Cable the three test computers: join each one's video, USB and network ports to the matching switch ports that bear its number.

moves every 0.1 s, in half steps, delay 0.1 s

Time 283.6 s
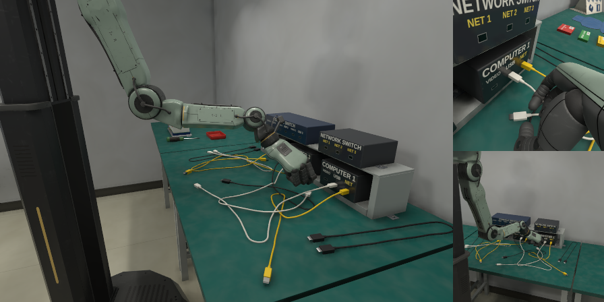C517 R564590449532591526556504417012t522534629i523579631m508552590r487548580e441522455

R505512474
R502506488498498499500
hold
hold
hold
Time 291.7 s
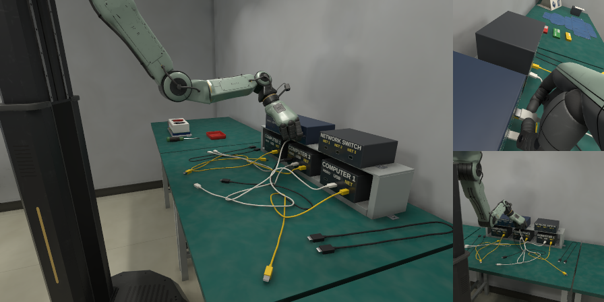C517 R567565491533594513525505403001t522541628i524570630m508554576r487552567e459511477

R507498505503504492500
hold
hold
R502498501
R496500499499500502500
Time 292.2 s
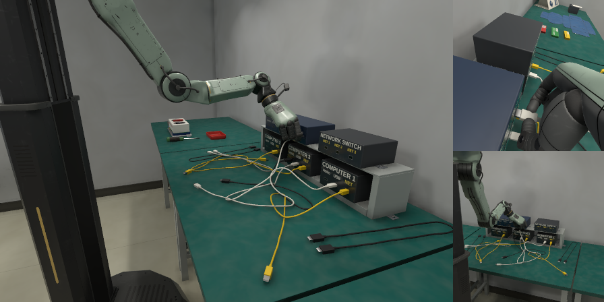C517 R567565492536592514523505403001t521541628i524570630m508554576r487552567e458512477

R494502498497500508500
R497500497497502514500
R499498497499504519500t501518490
R501498498500502517500
R504498499498500510500
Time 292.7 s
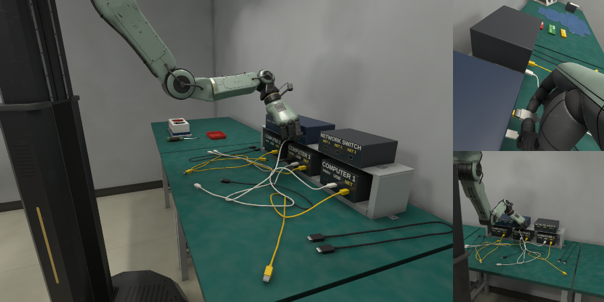C517 R566565491526596512521507402001t522541628i524570630m508554576r487552567e461510478

R506500502
R508498503
R508498503
R508500503501502496500
R509500505502502494500
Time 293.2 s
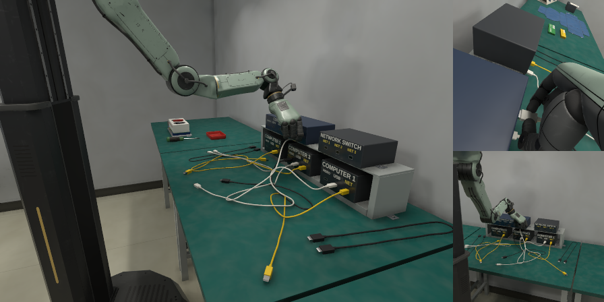C517 R568565491524596511521507402001t520541628i524570630m508554576r487552567e465507479

R506500507502500494500
hold
hold
hold
R507498505500504500500
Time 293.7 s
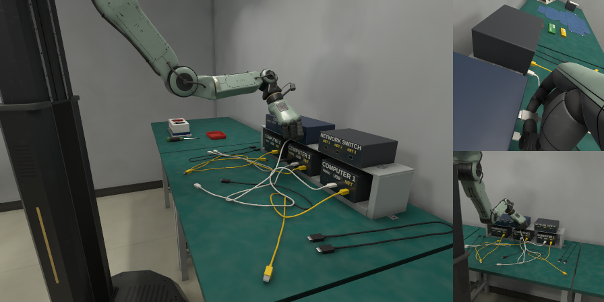C517 R568565491527596512520507402001t519542628i524570630m508554576r487552567e464508478

R507498505500506500500t505524486i505476485
R507500505502508501500t506525485i505475484
R506500507506508502500
R508498507500506500500
R508498507494504498500
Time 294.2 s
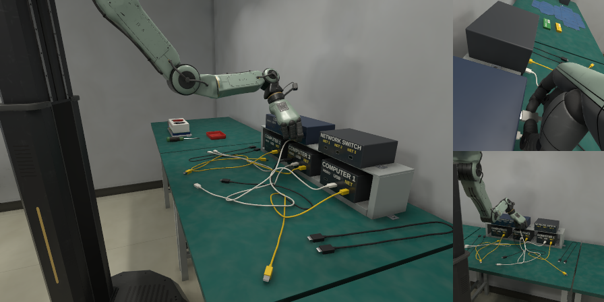C517 R568565491527596513514509401001t518542628i525569630m508554576r487552567e466506479

R509498510498502495500
R509498510503500492500t508525484
R510496508504500489500
R512496509504500489500
R511496510502500490500
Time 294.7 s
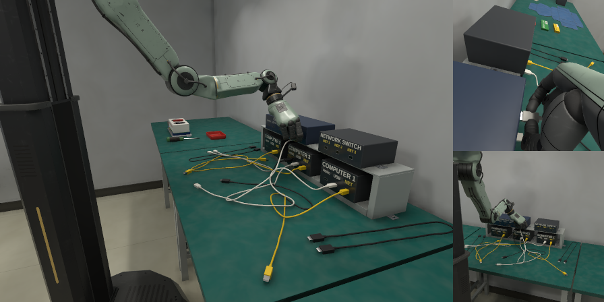C517 R569565491533594512512508401000t516542628i525569630m508554576r487552567e465507479

hold
R509494510501498498500
hold
Rt511525485
hold
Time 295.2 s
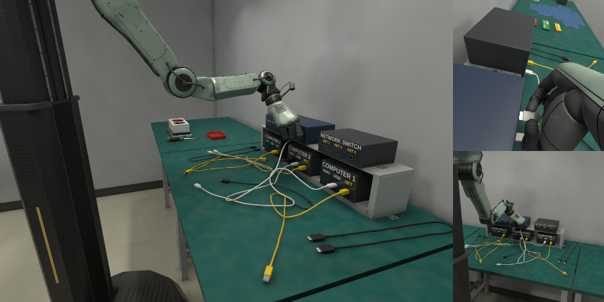C517 R569565491535593513512509401000t516543628i525569630m508554576r487552567e463508479

R510496508497496497500
R509496505496494494500
R509496505494494493500
R511496506494494493500
R513496505504494495500
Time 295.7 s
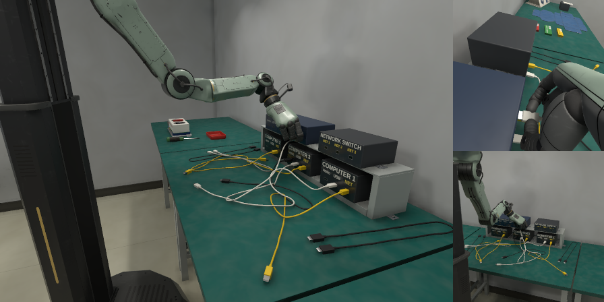C517 R569565491538592510516505401000t517542628i525569630m508554576r487552567e461510478

R514496507512496496500
R516494508506498496500
R517494511498498495500
R517492511499498497500t509525485
R517492511503500499500
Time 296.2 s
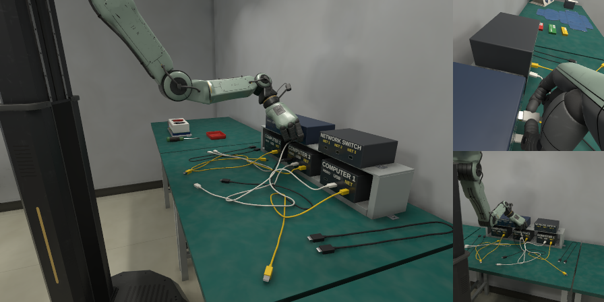C517 R569566491540591514519507402000t517543628i525569630m508554576r487552567e459511477

hold
hold
R517492511503502499500
R517490513504504499500
R516490514504506499500
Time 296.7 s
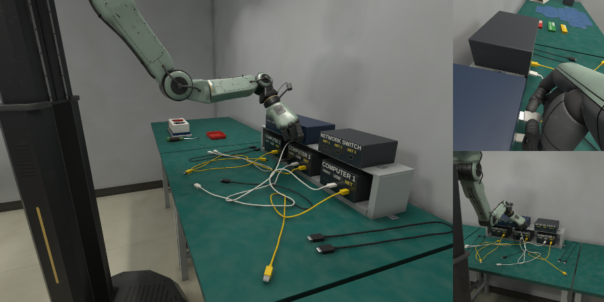C517 R570565491540590516516510402000t515543628i525569630m508554576r487552567e460511477

R518490515504506499500
R520490516505504498500
R522492516503504497500
R522490516501502496500
R524490517499502496500
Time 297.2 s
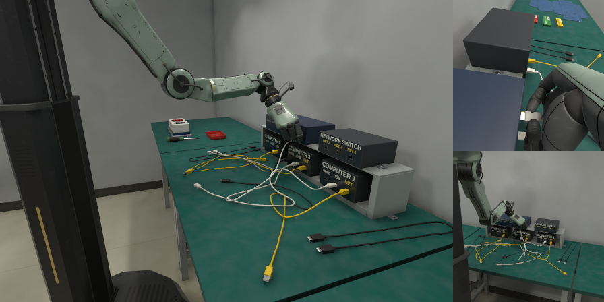C517 R570565492541590516511513401000t514544627i525570630m508554576r487552567e462510478

R525492518
R525492520499500496500
hold
R522492516
hold
hold
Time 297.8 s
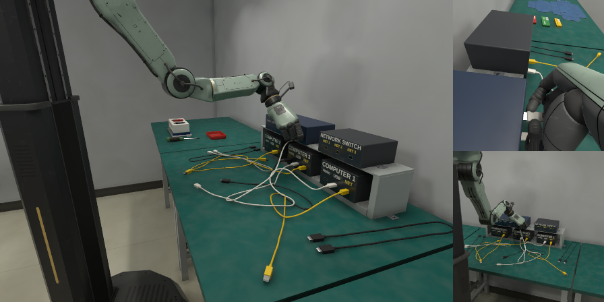C517 R571565492543589516510513401000t512544627i525570630m508554576r487552567e462509478

R520494514
R517498513498494499500
R516502510496492499500
R512506509494490498500
R510508508494490498500
R508508507496490501500
